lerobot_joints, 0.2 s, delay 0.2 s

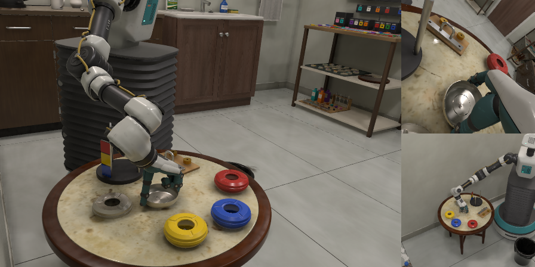R joints 33 50 56 85 -86 -95, 440 -523 527, 0 1 -100, 41 91 1, 92, tips 15 -6 125, 24 102 125, 6 100 126, -10 40 63, -21 39 57. Torso joints 138. Base. Camera 791 -1237 1030, -30 87 -38, 93 35 6
{"j1.pos": 32.7, "j2.pos": 49.6, "j3.pos": 56.1, "j4.pos": 84.6, "j5.pos": -86.0, "j6.pos": -94.7, "grip.pos": 96, "thumb_x.pos": 15.0, "thumb_y.pos": -6.4, "thumb_z.pos": 124.8, "index_x.pos": 23.9, "index_y.pos": 101.5, "index_z.pos": 125.2, "middle_x.pos": 6.3, "middle_y.pos": 100.3, "middle_z.pos": 125.7, "ring_x.pos": -10.0, "ring_y.pos": 40.2, "ring_z.pos": 63.2, "little_x.pos": -20.9, "little_y.pos": 39.1, "little_z.pos": 57.0, "t1.pos": 137.7, "forward.pos": 0.0, "left.pos": 0.0, "turn_left.pos": 0.0}

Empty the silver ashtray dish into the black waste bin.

{"j1.pos": 24.8, "j2.pos": 53.7, "j3.pos": 65.1, "j4.pos": 90.9, "j5.pos": -78.0, "j6.pos": -84.5, "grip.pos": 80, "thumb_x.pos": 15.8, "thumb_y.pos": 15.1, "thumb_z.pos": 128.1, "index_x.pos": 22.8, "index_y.pos": 87.0, "index_z.pos": 127.8, "middle_x.pos": 6.3, "middle_y.pos": 89.5, "middle_z.pos": 125.9, "ring_x.pos": -9.9, "ring_y.pos": 40.2, "ring_z.pos": 59.5, "little_x.pos": -21.0, "little_y.pos": 39.9, "little_z.pos": 53.4, "t1.pos": 137.6, "forward.pos": 0.0, "left.pos": 0.0, "turn_left.pos": 0.0}
